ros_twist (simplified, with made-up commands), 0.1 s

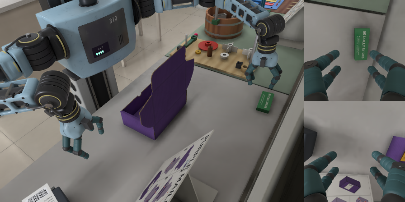R 336 -279 965, -5 13 -99, -34 93 14, 67, tips 19 -42 131, 19 42 131, -19 42 131, -19 -42 131. L 574 356 908, 11 1 -99, 97 22 11, 58, tips 19 37 131, 19 -37 131, -19 -37 131, -19 37 131. Base. Camera 789 -419 1486, -55 49 -67, 72 69 -8

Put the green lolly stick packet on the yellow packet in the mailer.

right_twist: {linear: {x: 0.000, y: 0.000, z: 0.000}, angular: {x: 0.00, y: 0.00, z: 0.00}}
right_gripper: {position: 0.067}
right_thumb: {thumb_x: 0.000, thumb_y: 0.000, thumb_z: 0.000}
right_index: {index_x: 0.000, index_y: 0.000, index_z: 0.000}
right_middle: {middle_x: 0.000, middle_y: 0.000, middle_z: 0.000}
right_ring: {ring_x: 0.000, ring_y: 0.000, ring_z: 0.000}
left_twist: {linear: {x: 0.001, y: -0.005, z: -0.006}, angular: {x: 0.00, y: 0.00, z: 0.00}}
left_gripper: {position: 0.058}
left_thumb: {thumb_x: 0.000, thumb_y: 0.000, thumb_z: 0.000}
left_index: {index_x: 0.000, index_y: 0.000, index_z: 0.000}
left_middle: {middle_x: 0.000, middle_y: 0.000, middle_z: 0.000}
left_ring: {ring_x: 0.000, ring_y: 0.000, ring_z: 0.000}
cmd_vel: {linear: {x: 0.000, y: 0.000}, angular: {z: 0.00}}
